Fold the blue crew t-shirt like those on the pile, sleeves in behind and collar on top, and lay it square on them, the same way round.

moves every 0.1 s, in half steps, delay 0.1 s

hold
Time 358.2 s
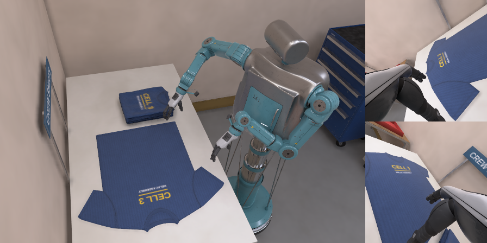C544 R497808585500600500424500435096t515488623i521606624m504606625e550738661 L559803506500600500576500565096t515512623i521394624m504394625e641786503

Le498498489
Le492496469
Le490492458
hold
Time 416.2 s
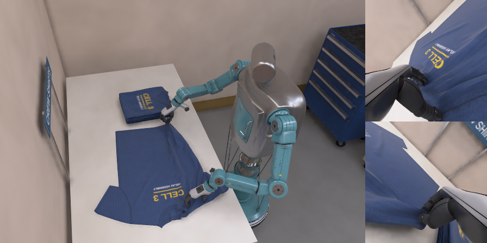C544 R487844603500600500404500472000t515538624i521553626m503552624e563811657 L529859469500600500596500528073t515497625i521410626m504409626e625811462

Lm500504500
Lt500498500i500503500m500504500
L500502500i500502500m500504501
L500506500m500503500
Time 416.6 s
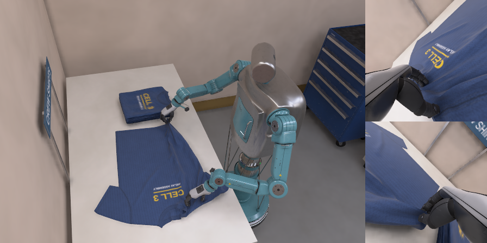C544 R487844603500600500404500472000t515538624i521553626m503552624e563811657 L529859469500600500596500528059t515489625i521416626m504414625e625811462

L500508500i500501500m500502500
L500508500m500502500
L500508500
hold
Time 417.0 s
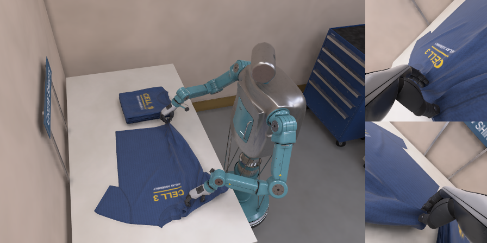C544 R487844603500600500404500472000t515538624i521553626m503552624e563811657 L529860469499600500596501528058t515490625i521417626m504417625e625812462

L503508499
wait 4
Lt500497500i500503500m500502500
Lt500492500i500505500m500503500
Lt500490499i500506499m500504499
Lt501490499i500506499m500504499
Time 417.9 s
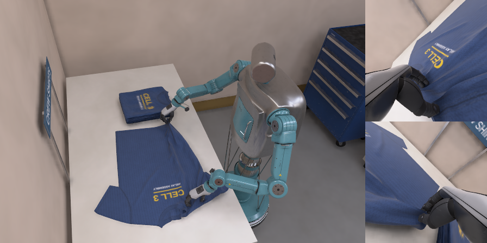C544 R487844603500600500404500472000t515538624i521553626m503552624e563811657 L529860469500600500596500528050t515486625i521421625m504419625e625812462

Lt501491499i500506500m500505500
L500506500t501492499i500506500m500505500
Lt500493499i500505500m500505500
Lt500494500i500505500m500505500
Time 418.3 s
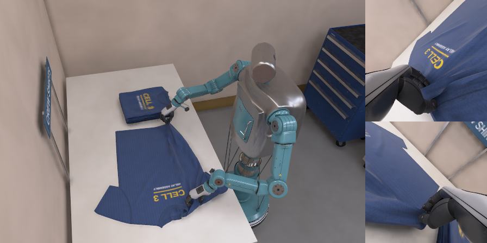C544 R487844603500600500404500472000t515538624i521553626m503552624e563811657 L529860469499600500596501528035t516476623i521428625m504424625e625812462

L502508501t500495500i500505500m500505500
Lt500495500i500505500m500505500
Lt500495499i500505499m500505500
Lt500495499i500505499m500505500
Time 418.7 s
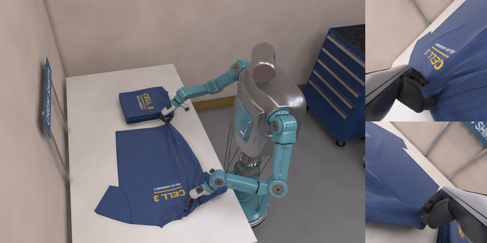C544 R487844603500600500404500472000t515538624i521553626m503552624e563811657 L529860469499600500596501528025t516471623i521432625m504430625e625812462

Lt500496499i500505499m500504499
Lt500497500m500504500
Lt500497500i500503500
L504508499i500503500m500503500
Lt500497500i500503500m500504500
